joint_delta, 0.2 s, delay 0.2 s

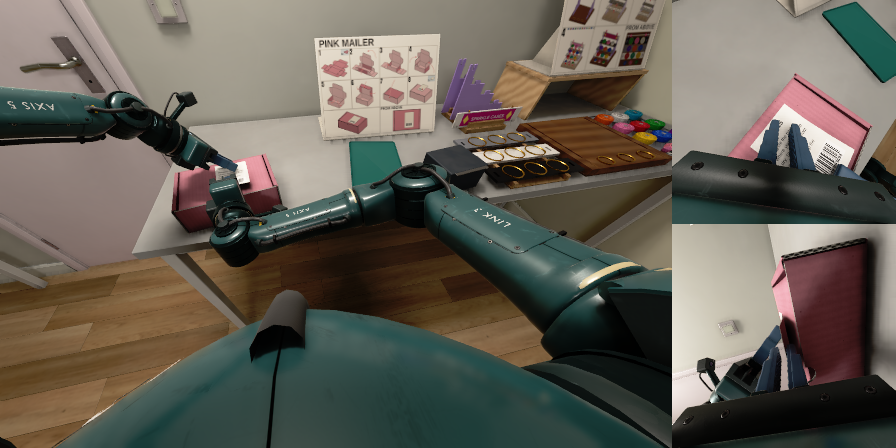R joints 73 -3 -100 88 -8 -81 8, 542 147 91, 96 21 -17, -16 -3 -99, 10. L joints -66 146 44 78 -34 32 138, 626 163 89, 39 -50 -78, -80 -61 -1, 15. Torso joints 294. Base. Head -10 49. Camera 104 -14 419, 64 -12 -76, -18 -98 0

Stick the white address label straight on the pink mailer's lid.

R498504500516498488498500 L492503501494501505497501 B500500500
